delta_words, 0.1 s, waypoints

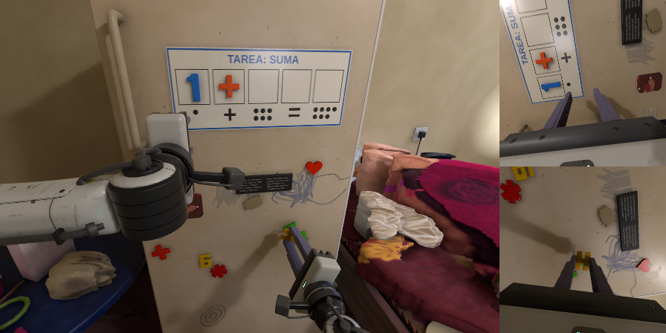R 111 398 481, -15 1 99, 33 -94 6, 32. L -131 112 444, -14 1 99, 0 100 -1, 53. Base. Head -2 22. Camera 1200, 0 37 93, 100 0 0

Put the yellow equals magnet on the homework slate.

R up 120 tipaway 1 tipright 6 close 3 L left 10 down 120 near 10 tipnear 1 B500500500 E498499
